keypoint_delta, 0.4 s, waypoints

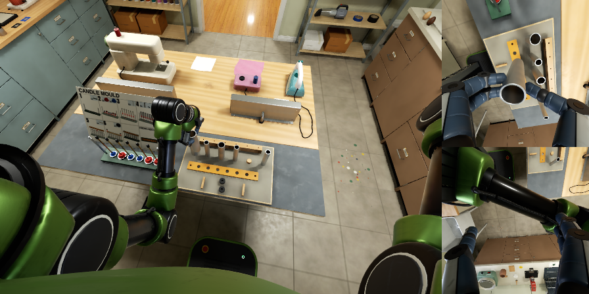R 373 182 66, 0 100 0, 18 0 98, 126, tips 0 -75 146, 12 74 147, -12 74 147. L -110 627 423, 0 100 -1, 51 1 86, 25, tips 0 21 128, 12 -21 131, -12 -21 131. Base. Head 10 59. Camera 1769, 0 86 52, 100 0 0

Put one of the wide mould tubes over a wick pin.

R499500500501500500501500500 L341455517484500487513500507t500492496i500508497m500507497 B500500500
